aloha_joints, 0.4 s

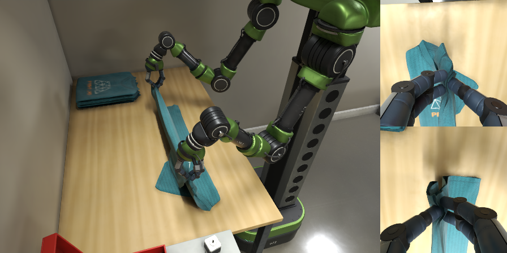R joints 14 20 115 14 -98 164, 569 -317 996, -1 0 -100, -99 -14 1, 0, tips 0 -10 144, 12 3 146, -12 5 146. L joints 13 19 117 13 -98 166, 564 302 995, -1 0 -100, 99 -13 -1, 0, tips 0 14 145, 12 -3 146, -12 -3 146. Torso joints 602. Base. Camera 742 881 1716, -22 -74 -64, -96 28 1
[0.219, 0.330, 2.040, 0.228, -1.706, 2.898, 0.00, 0.000, 0.014, 0.145, 0.012, -0.003, 0.146, -0.012, -0.003, 0.146, 0.249, 0.351, 2.011, 0.249, -1.709, 2.868, 0.00, 0.000, -0.010, 0.144, 0.012, 0.003, 0.146, -0.012, 0.005, 0.146, 0.602, 0.000, 0.000, 0.000]

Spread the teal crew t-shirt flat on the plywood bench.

[0.204, 0.375, 1.893, 0.211, -1.654, 2.891, 0.00, 0.000, -0.020, 0.124, 0.012, 0.022, 0.131, -0.012, 0.022, 0.131, 0.229, 0.392, 1.863, 0.226, -1.653, 2.861, 0.00, 0.000, 0.020, 0.125, 0.012, -0.020, 0.132, -0.012, -0.021, 0.131, 0.602, 0.000, 0.000, 0.000]
